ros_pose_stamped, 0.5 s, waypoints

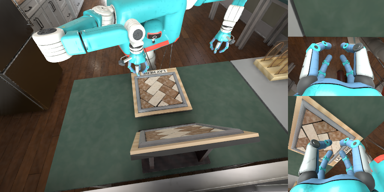R 309 -209 161, 0 0 -100, -86 52 0, 31, tips 0 -22 123, 22 0 123, 0 22 123, -22 0 123. L 327 339 106, 0 0 -100, 43 -90 0, 36, tips 0 25 123, 24 0 123, 0 -24 123, -24 0 123. Base. Camera 780 -395 629, -54 23 -81, 46 89 -5
right_pose: {position: {x: 0.3094, y: -0.2095, z: 0.1606}, orientation: {x: -0.492, y: 0.871, z: 0.001, w: 0.001}}
right_gripper: {position: 0.0310}
right_thumb: {thumb_x: 0.0000, thumb_y: -0.0224, thumb_z: 0.1230}
right_index: {index_x: 0.0218, index_y: 0.0000, index_z: 0.1227}
right_middle: {middle_x: 0.0000, middle_y: 0.0220, middle_z: 0.1227}
right_ring: {ring_x: -0.0221, ring_y: 0.0000, ring_z: 0.1228}
left_pose: {position: {x: 0.3272, y: 0.3395, z: 0.1056}, orientation: {x: -0.976, y: -0.218, z: 0.001, w: 0.001}}
left_gripper: {position: 0.0360}
left_thumb: {thumb_x: 0.0000, thumb_y: 0.0249, thumb_z: 0.1230}
left_index: {index_x: 0.0244, index_y: 0.0000, index_z: 0.1229}
left_middle: {middle_x: 0.0000, middle_y: -0.0245, middle_z: 0.1235}
left_ring: {ring_x: -0.0244, ring_y: 0.0000, ring_z: 0.1233}
base: {forward: 0.0000, left: 0.0000, turn_left: 0.000}

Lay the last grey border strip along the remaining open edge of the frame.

finished: true
